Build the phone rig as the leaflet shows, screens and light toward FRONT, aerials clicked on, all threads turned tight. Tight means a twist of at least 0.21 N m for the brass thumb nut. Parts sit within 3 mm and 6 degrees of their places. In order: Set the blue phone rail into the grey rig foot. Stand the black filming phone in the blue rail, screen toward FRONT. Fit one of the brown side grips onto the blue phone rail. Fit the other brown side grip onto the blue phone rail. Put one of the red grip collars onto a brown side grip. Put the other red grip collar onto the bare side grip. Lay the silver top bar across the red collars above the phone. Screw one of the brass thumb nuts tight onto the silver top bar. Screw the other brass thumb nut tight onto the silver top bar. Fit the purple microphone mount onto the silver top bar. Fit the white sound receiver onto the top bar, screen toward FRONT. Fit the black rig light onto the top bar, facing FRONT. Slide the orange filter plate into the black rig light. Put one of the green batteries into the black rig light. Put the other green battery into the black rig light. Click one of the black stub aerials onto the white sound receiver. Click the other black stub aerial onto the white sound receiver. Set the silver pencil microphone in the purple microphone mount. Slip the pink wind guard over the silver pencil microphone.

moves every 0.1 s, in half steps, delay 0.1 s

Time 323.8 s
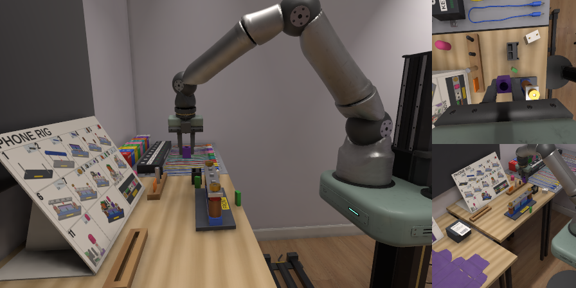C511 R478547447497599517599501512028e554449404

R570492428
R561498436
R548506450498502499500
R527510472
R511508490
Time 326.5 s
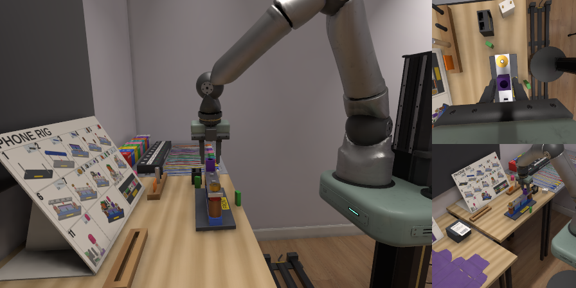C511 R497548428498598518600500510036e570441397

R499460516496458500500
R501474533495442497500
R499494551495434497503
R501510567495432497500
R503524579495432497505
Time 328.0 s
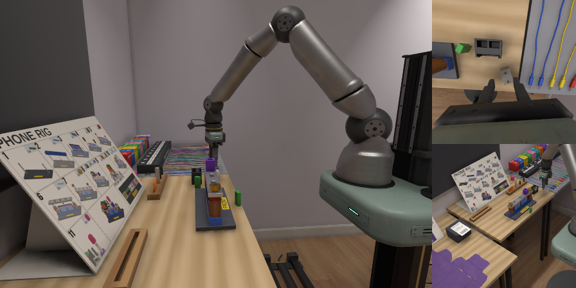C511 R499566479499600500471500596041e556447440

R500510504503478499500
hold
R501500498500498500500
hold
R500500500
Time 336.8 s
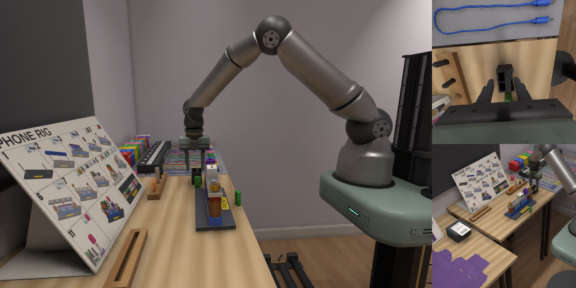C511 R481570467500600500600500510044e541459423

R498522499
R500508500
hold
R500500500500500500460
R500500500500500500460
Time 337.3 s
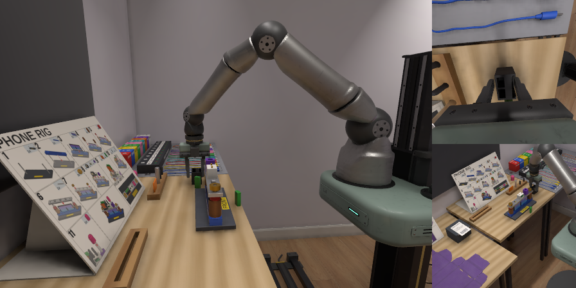C511 R481575467500600500600500510044e539462424

R500500500500500500471
hold
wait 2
R500478500e505492489
R502454497e517480484
R503428483
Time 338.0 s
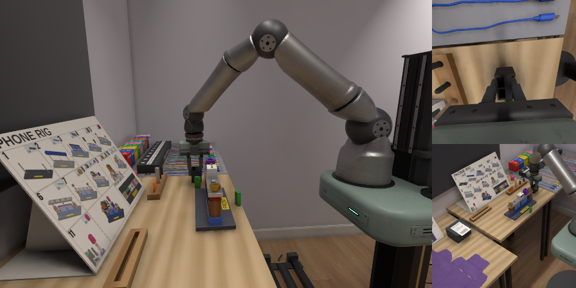C511 R481572467500600500600500510030e539461423

R507410474
R510406454
R514414440
R518424426
R520434418
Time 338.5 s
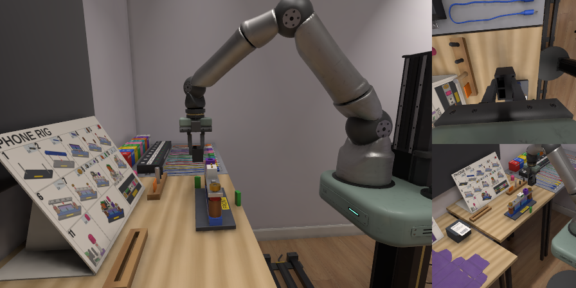C511 R484548455500600500600500510030e552449416

R523444410
R523454406
R523464402
R525472400
R526482398
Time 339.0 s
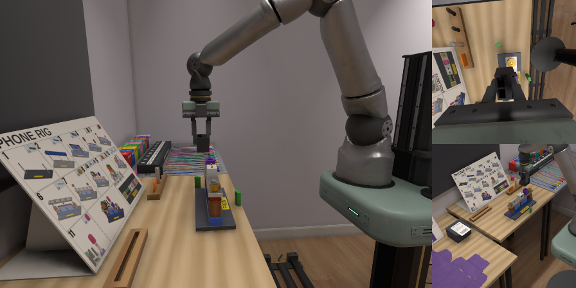C511 R491535429500600500600500510030e568439407

R524494397
R523512399
R522528403
R517544428
R511552455
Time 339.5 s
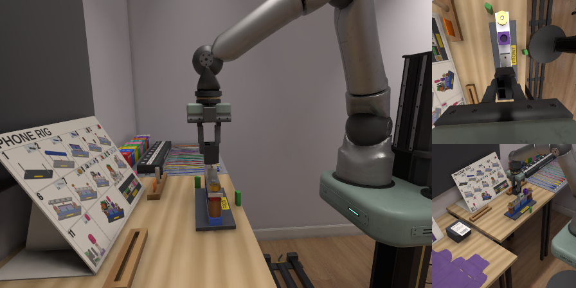C511 R498538402500600500600500510030e577436400

R505538480
R501518494
R499506502
hold
R500500500
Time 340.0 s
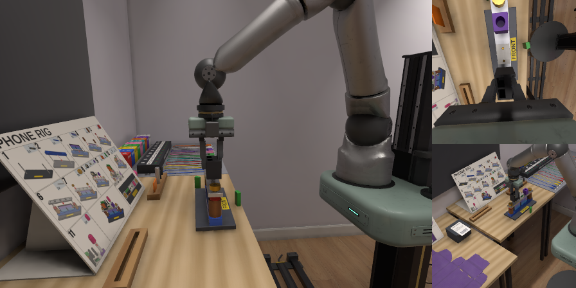C511 R499545398500600500600500510030e575438397

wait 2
R500508500e497504489
R500516500
R500516500
R502512501
R500514500
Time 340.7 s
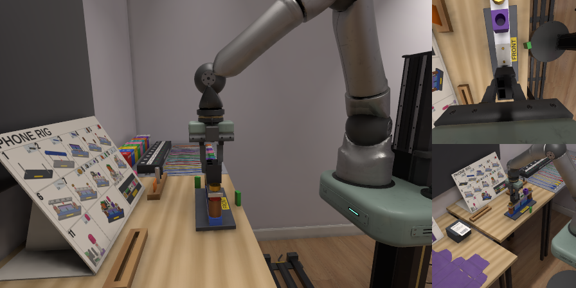C511 R499548398500600500600500510030e574439395

R500516500
R500510500
hold
hold
R500500500500500500510
R500500500500500500509
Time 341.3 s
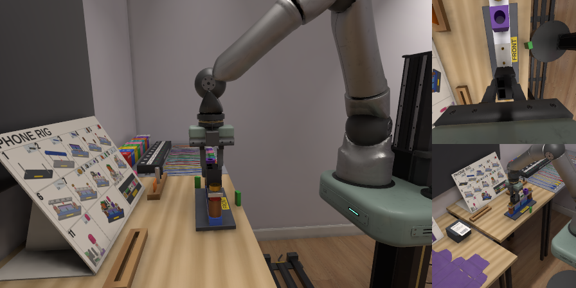C511 R499550398500600500600500510030e573440394

hold
hold
R500490500
R500470500
R498454503
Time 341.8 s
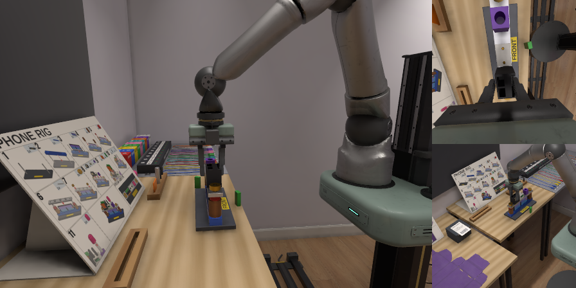C511 R499548398500600500600500510039e573440395

R491450506
R474462519500502500493
R451482540
R431502558500500500493
R422516565
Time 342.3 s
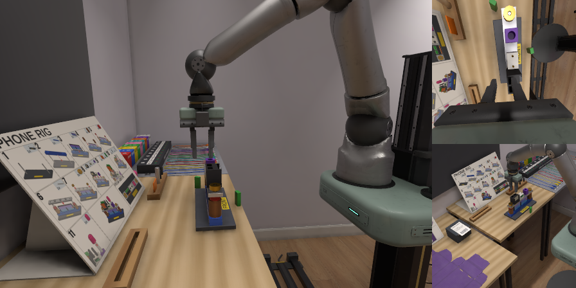C511 R491539405500600500600500509025e573439397

R419526565500500500494
R420534564
R420538564
R423542563
R424546561
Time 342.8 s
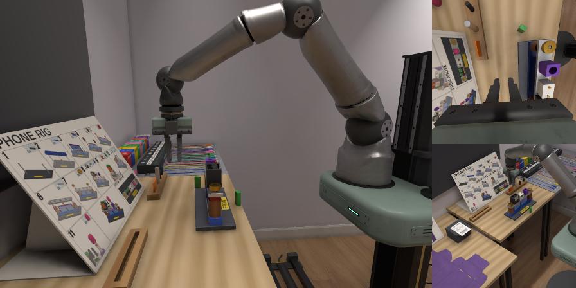C511 R468548422501600500600499509019e551453401

R427550561
R437554553
R450556542
R468544525501500503500
R485526509
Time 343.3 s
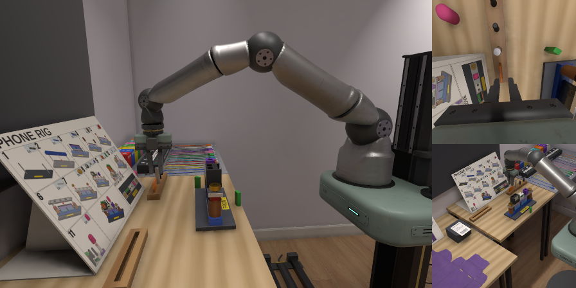C511 R451562437501600500600499509019e533471410

R496508502
hold
R500500500
hold
hold
R502514501
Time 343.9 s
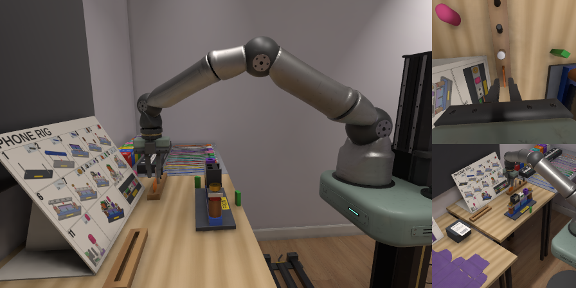C511 R450564437500600500600500509019e531474411

R502526501
R500530500
R500524500
R500514500
hold
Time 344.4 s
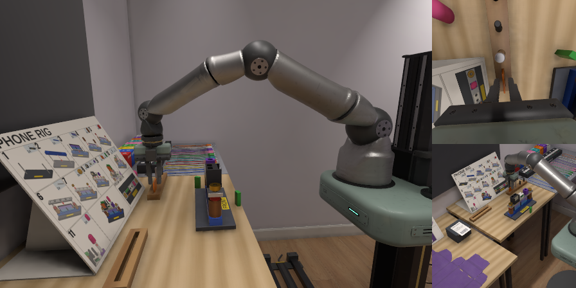C511 R450570437500600500600500509019e530476411

hold
R500500500500500500494
hold
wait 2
R500500500500500500496
hold
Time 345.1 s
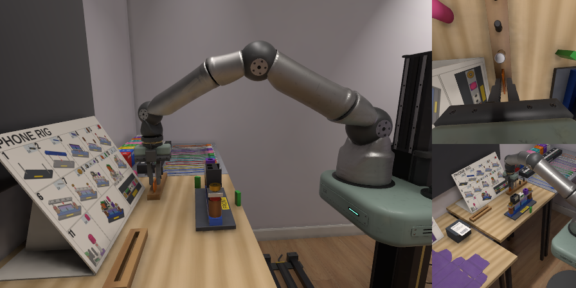C511 R450571437500600500600500509007e530477411

R500500500500500500497
hold
hold
hold
R500500500500500500497
